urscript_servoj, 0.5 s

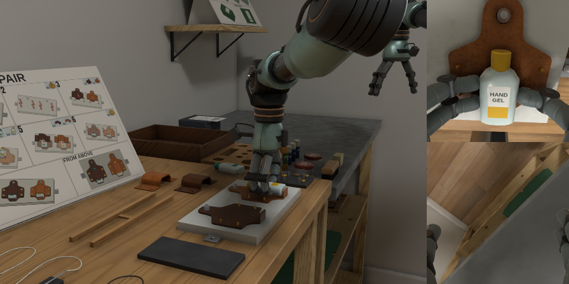R joints 25 0 82 0 -107 -90, 546 -237 179, 0 0 -100, 0 100 0, 126, tips 0 -75 146, 12 74 147, -12 74 147. L joints -33 24 110 21 -75 143, 236 334 23, 0 -1 -100, 71 -71 0, 34, tips 0 27 129, 12 -25 131, -12 -25 131. Torso joints 917. Base. Camera -551 725 326, 92 -32 -22, -33 -94 0
servoj([0.4405, -0.0017, 1.4326, -0.0029, -1.8731, -1.5711]) # right
rq_move(0) # right
set_thumb([0.000, -0.075, 0.146]) # right
set_index([0.012, 0.074, 0.147]) # right
set_middle([-0.012, 0.074, 0.147]) # right
servoj([-0.5726, 0.4163, 1.9177, 0.3640, -1.3172, 2.4979]) # left
rq_move(186) # left
set_thumb([0.000, 0.027, 0.129]) # left
set_index([0.012, -0.025, 0.131]) # left
set_middle([-0.012, -0.025, 0.131]) # left
set_torso([0.917])
set_base([0.000, 0.000, 0.0000])

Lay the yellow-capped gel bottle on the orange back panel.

servoj([-0.5709, 0.4090, 1.9119, 0.3579, -1.3137, 2.4930]) # left
rq_move(177) # left
set_thumb([0.000, 0.030, 0.129]) # left
set_index([0.012, -0.027, 0.131]) # left
set_middle([-0.012, -0.027, 0.131]) # left
